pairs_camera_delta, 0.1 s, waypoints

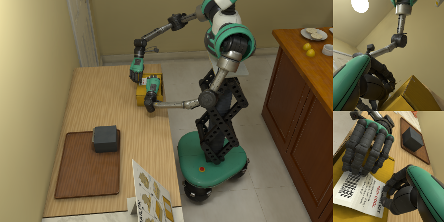R -160 -187 1950, -1 75 66, -17 65 -74, 10, tips 15 35 124, 21 59 125, 4 60 125, -12 60 121, -27 62 109. L -65 -177 1928, -5 -27 96, -22 94 26, 0, tips 15 -41 124, 22 -52 125, 4 -52 125, -13 -51 122, -27 -50 109. Base. Camera 2126, 0 -75 -66

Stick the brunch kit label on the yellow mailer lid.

R: position x=+1 y=+0 z=+0 rotation rx=+0.0 ry=+0.3 rz=+0.3 thumb thumb_x=-1 thumb_y=+0 thumb_z=+0 index index_x=+0 index_y=+0 index_z=+0 middle middle_x=+0 middle_y=+0 middle_z=+0 ring ring_x=+0 ring_y=+1 ring_z=+0 | L: position x=+0 y=+0 z=+0 rotation rx=+0.1 ry=+0.7 rz=+0.4 grip=+1 thumb thumb_x=+0 thumb_y=-13 thumb_z=-4 index index_x=-1 index_y=+9 index_z=-4 middle middle_x=+0 middle_y=+2 middle_z=-1 ring ring_x=+1 ring_y=+2 ring_z=-1 little little_x=+0 little_y=-1 little_z=+0 | base forward=+0 left=+0 turn_left=+0.0
